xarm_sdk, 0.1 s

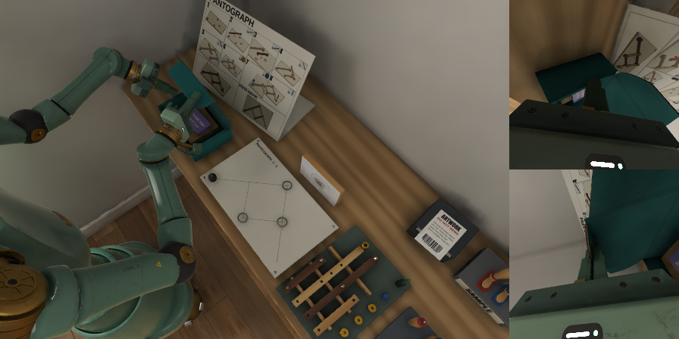R 609 -45 203, 99 15 1, 0 1 -100, 2. L 639 123 77, 42 -62 -66, 72 -22 66, 0. Base. Camera 267 -565 955, 31 30 -90, 60 -79 -6
right.set_servo_cartesian([609.3, -45.3, 203.3, -89.7, 0.4, -81.3])
right.set_gripper_position(18)
left.set_servo_cartesian([639.4, 123.1, 76.6, 135.0, 20.8, 53.3])
left.set_gripper_position(0)
base.move(0.0, 0.0, 0.0)

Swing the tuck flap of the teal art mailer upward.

right.set_servo_cartesian([607.5, -43.8, 195.2, -79.8, -4.6, -81.7])
right.set_gripper_position(9)
left.set_servo_cartesian([637.8, 124.1, 71.6, 135.8, 20.7, 53.4])
left.set_gripper_position(3)
base.move(-0.1, 0.1, 0.0)
